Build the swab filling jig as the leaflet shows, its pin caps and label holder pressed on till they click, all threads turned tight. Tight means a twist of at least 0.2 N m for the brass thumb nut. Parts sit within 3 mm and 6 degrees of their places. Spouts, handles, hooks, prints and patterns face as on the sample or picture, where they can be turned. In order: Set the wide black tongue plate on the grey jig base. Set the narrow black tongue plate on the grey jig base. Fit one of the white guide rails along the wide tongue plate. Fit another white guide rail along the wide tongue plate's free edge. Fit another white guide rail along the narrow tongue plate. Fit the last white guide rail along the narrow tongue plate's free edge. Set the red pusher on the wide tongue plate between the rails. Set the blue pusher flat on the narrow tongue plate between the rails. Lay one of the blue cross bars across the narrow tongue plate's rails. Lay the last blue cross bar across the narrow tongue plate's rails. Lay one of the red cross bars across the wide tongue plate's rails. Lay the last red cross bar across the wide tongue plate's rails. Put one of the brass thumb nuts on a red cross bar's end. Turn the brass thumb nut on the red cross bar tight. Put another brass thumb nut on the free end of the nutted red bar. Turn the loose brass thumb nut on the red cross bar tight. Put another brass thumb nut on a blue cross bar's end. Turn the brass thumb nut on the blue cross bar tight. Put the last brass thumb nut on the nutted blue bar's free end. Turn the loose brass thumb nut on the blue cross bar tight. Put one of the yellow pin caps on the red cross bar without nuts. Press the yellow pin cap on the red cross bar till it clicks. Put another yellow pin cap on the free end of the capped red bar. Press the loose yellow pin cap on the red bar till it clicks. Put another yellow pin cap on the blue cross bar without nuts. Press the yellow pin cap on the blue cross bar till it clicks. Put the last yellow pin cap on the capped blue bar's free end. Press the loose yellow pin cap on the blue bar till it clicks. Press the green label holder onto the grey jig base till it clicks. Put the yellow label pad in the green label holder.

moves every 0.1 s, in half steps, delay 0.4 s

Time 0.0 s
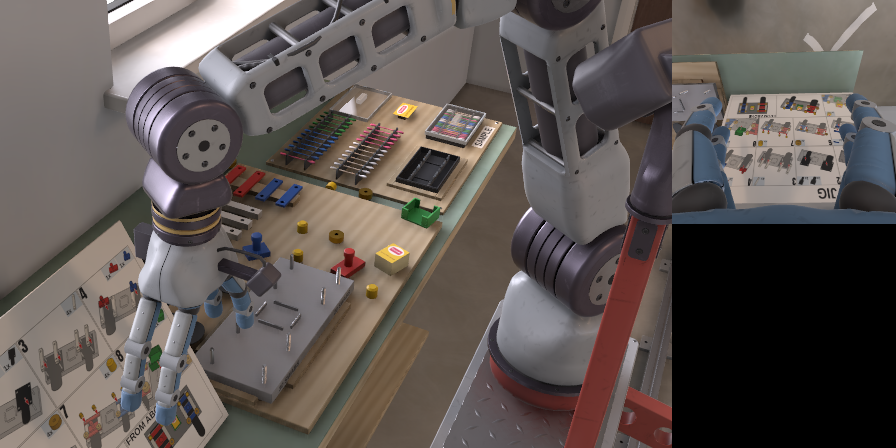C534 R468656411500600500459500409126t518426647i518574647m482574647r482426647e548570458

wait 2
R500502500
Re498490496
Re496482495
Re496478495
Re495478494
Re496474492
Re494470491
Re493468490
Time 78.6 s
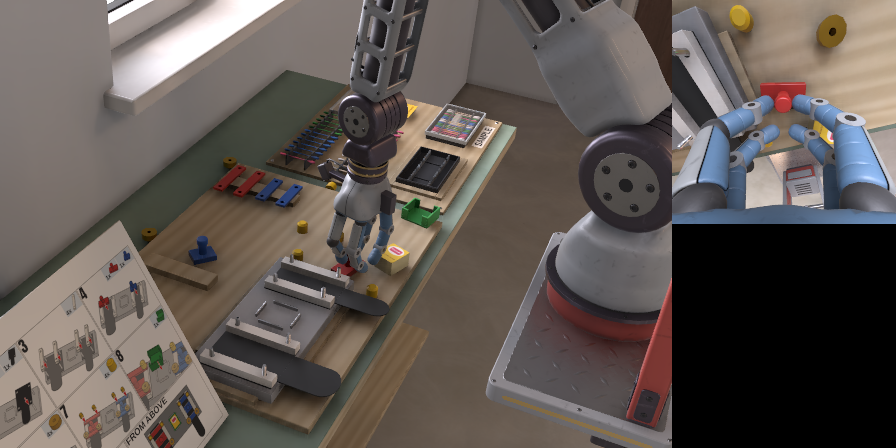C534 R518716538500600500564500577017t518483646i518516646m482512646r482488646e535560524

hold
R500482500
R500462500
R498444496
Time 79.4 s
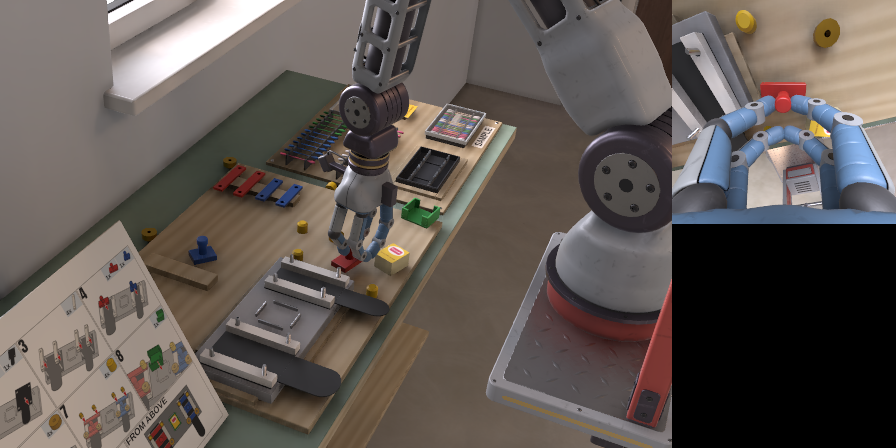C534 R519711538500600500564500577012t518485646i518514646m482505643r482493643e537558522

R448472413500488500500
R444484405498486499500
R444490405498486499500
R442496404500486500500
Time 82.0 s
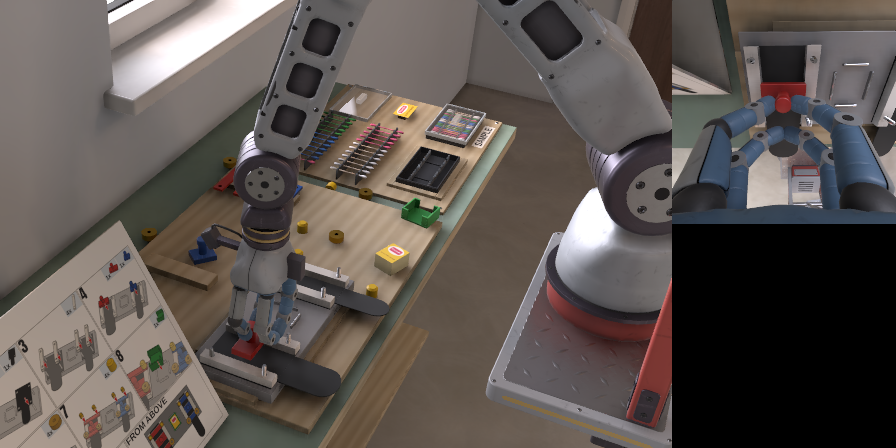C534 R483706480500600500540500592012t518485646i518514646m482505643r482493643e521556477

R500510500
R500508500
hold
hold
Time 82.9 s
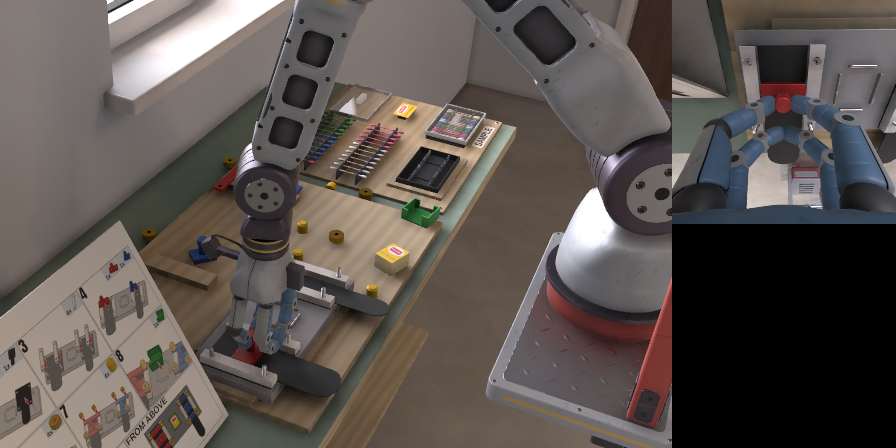C534 R483710480500600500540500592012t518485646i518514646m482505643r482493643e518559477

Rt500499500i500500499m500501500
Rt500497500i500503500m500503500r500497500
Rt500494500i500506500m500509501r500492501
Rt500495500m500512502r500490502
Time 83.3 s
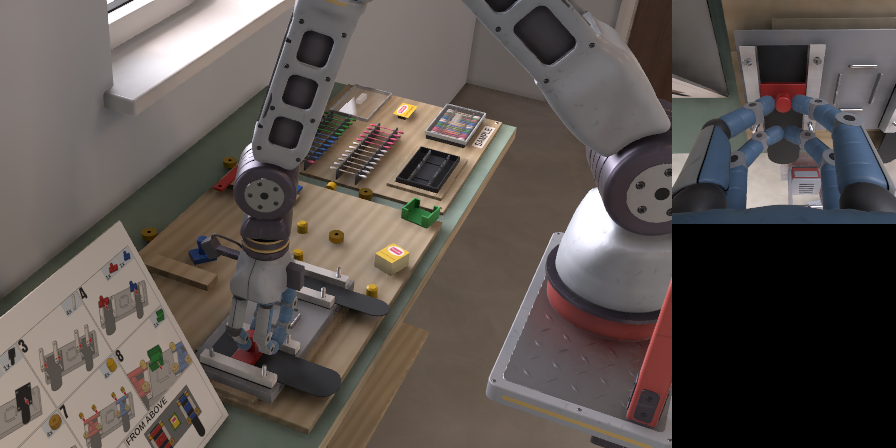C534 R483710480500600500540500592016t518484646i518516646m482507644r482492644e518559477

Rt500498500m500511502r500491502
Rr500494502
Rm500504501r500496501
hold
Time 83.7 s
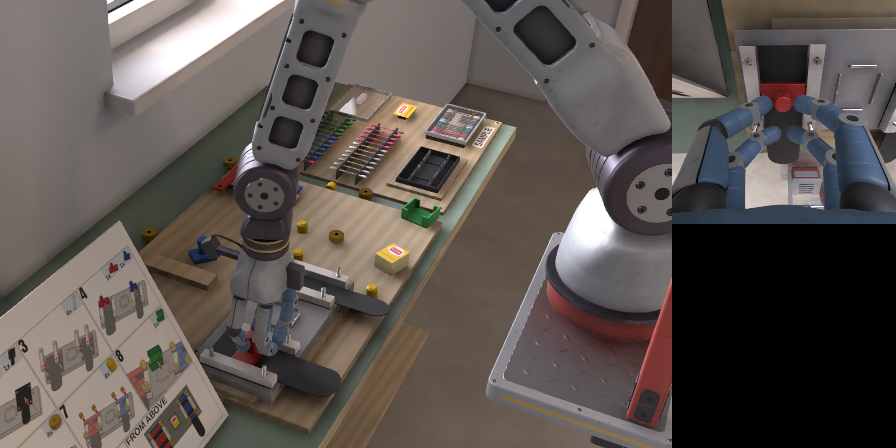C534 R483710480500600500540500592024t518479646i518519646m482512644r482487644e518559477

hold
R500482500
R498466506
R489462524500508500500
R480472547500516500500r500499500
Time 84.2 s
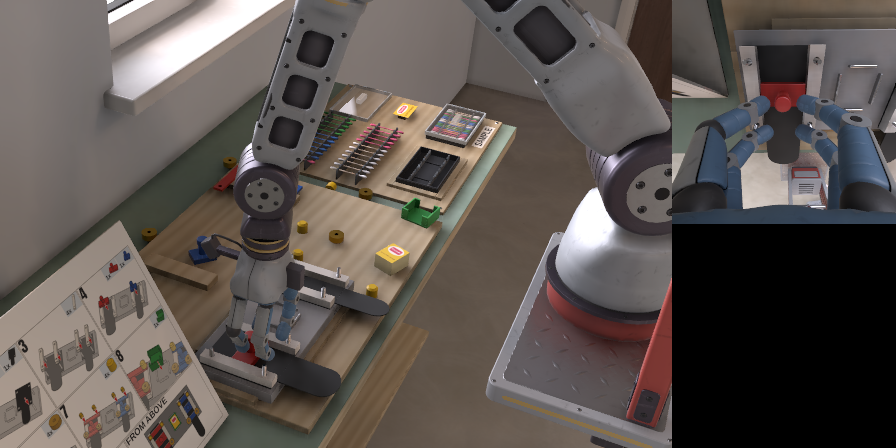C534 R483710480500600500540500592027t518478646i518521646m482521646r482479646e518559477

R469478572500524500500
R461482588500530500500
R457488600500534500500
R456492602500536500500
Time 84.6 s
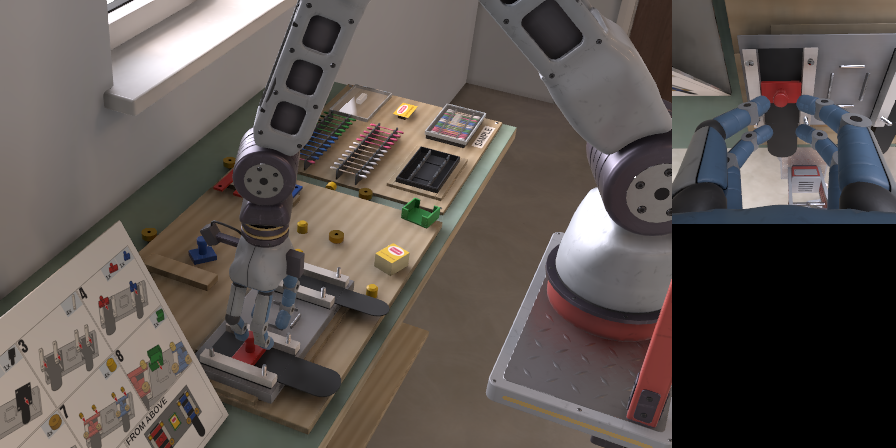C534 R482705482500600500541500591027t518478646i518521646m482521646r482479646e522555478

R456498602500536500500
R456502602500534500500
R456506602500534500500
R456508602502534501500
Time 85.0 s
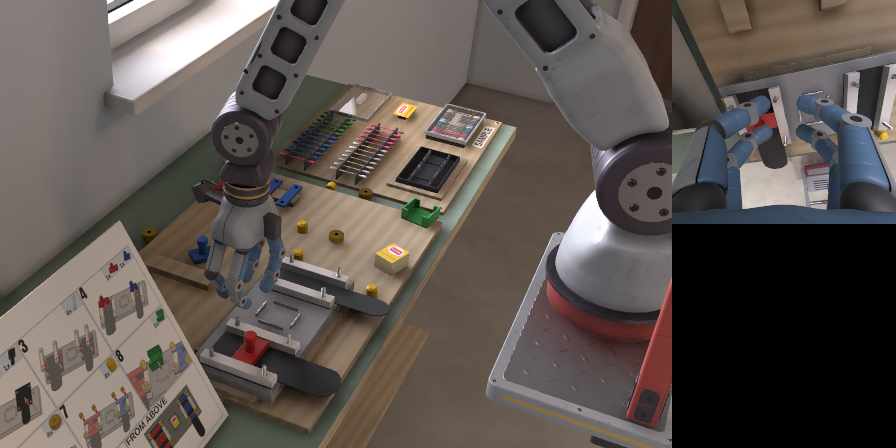C534 R475701499500600500559500581027t518478646i518521646m482521646r482478646e522556488

R458514596502534501500
R462520587502530501500
R472526564500522500500
R483526542500514500500
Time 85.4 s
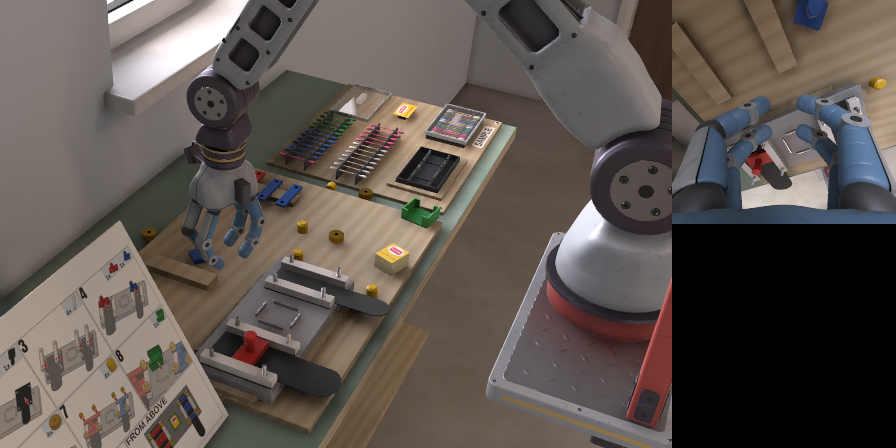C534 R466701520500600499577500564027t518478646i518521646m482521646r482478646e520562500

R492518521
R497506508502502501500
hold
hold
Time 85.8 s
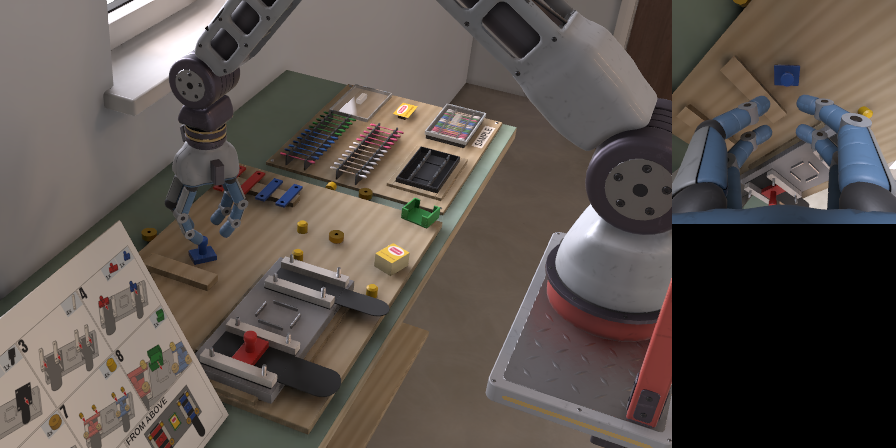C534 R459705538500600499589500546027t518478646i518521646m482521646r482478646e516571510

R503512500
R506522499
R506530499
R503530500t500501500i500499500m500499500r500501500
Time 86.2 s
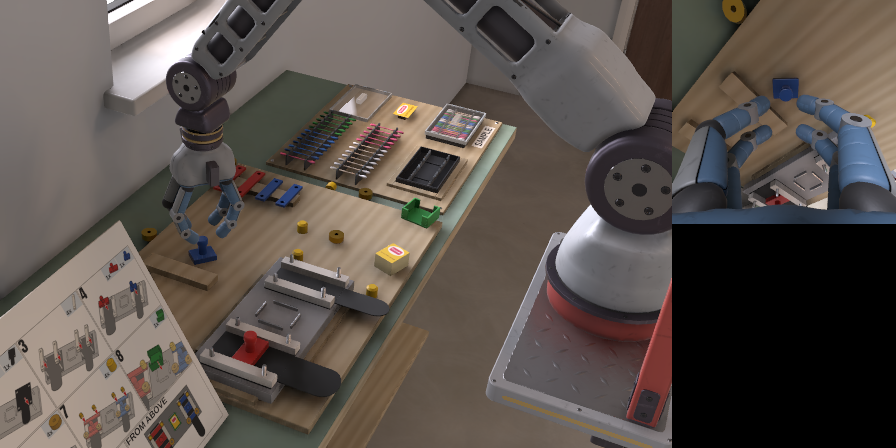C534 R457707540500600500590500544027t518478646i518521646m482521646r482478646e515574512

R500530500t500504500i500496500m500496500r500504500
R500528500
R500518500t500502500i500498500
Rt500505499i500492498m500492498r500508498
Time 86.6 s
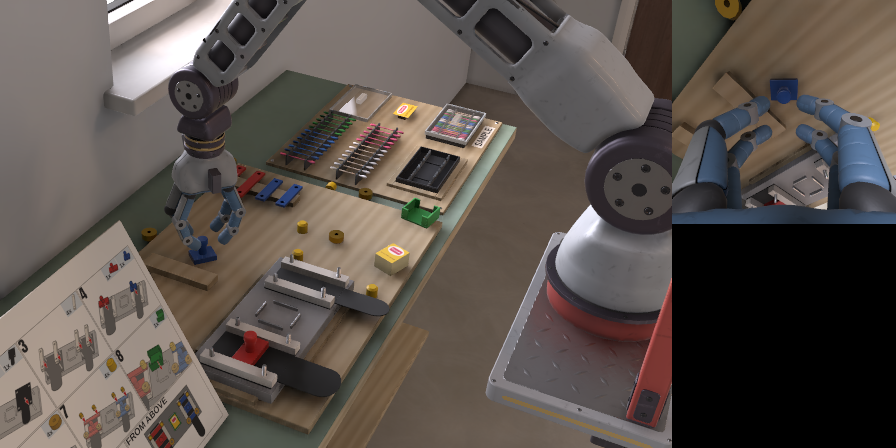C534 R458710540500600500590500544027t518478646i518521646m482521646r482478646e514576513

Rt500499500i500501500m500500501r500499500
Rt500504499i500495499m500495499r500505499
Rt500508498i500490497m500491497r500509497
Rt500512496i500485494m500485493r500515494
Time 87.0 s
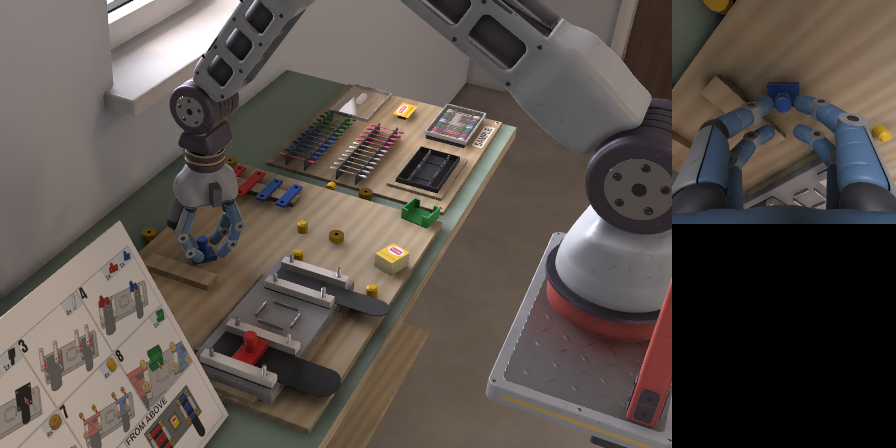C534 R458716540500600500590500544020t518482646i518518646m482518646r482481646e512579514

Rt500510496m500488495r500512495
Rt500511496i500484494m500492497r500508497
hold
hold
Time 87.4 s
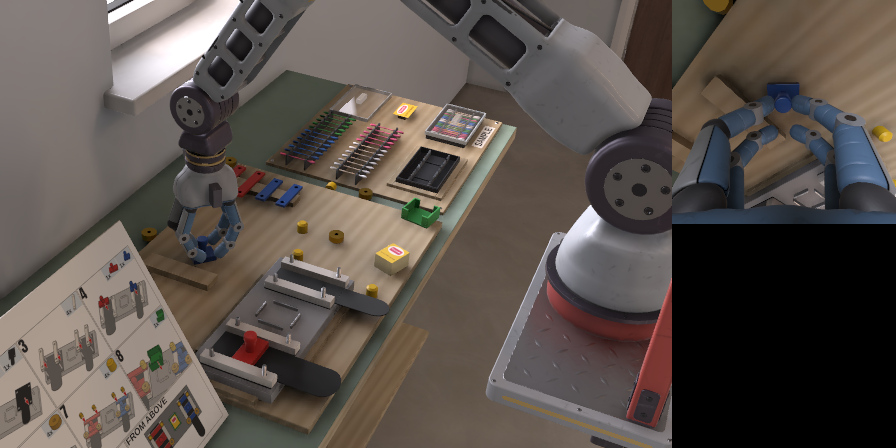C534 R458716540500600500590500544014t518485646i518515646m482512645r482487645e512579514

R501478498
R507454498500498500500
R527440488500488500500
R550444477500476500500
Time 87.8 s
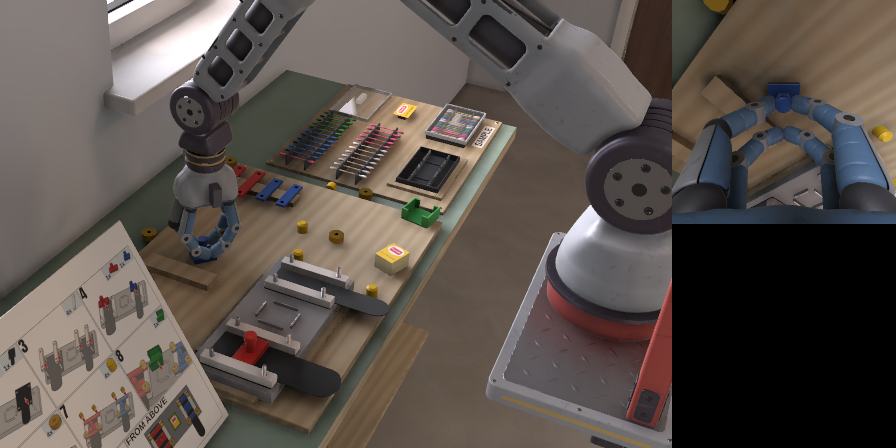C534 R458716540500600500590500544012t518486646i518514646m482505643r482493643e512579514

R568452469500468500500
R579466464501462498500
R586480462501460498500
R584488461498460499500
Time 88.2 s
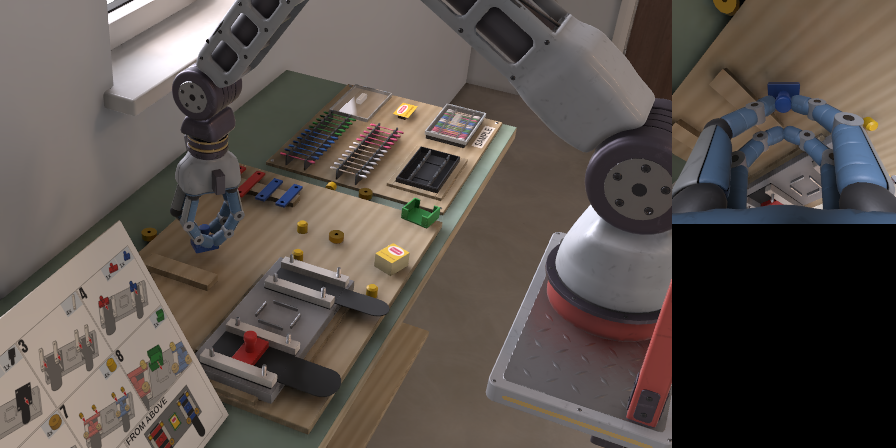C534 R461708539500600500589500547012t518486646i518514646m482505643r482493643e516573512

R583496462498460499500
R583500462498460499500
R582506464500462500500
R575514466500466500500
